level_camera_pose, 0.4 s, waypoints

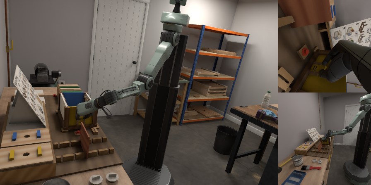R -280 576 1158, -32 75 58, -88 0 -48, 6, tips 19 37 148, 21 72 150, 8 54 76, -13 51 67. Base. Camera 679, 4 29 96, 99 -15 0
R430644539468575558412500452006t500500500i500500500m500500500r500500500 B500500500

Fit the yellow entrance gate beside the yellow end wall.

R430644540468575558412501452010t500498500i500502500
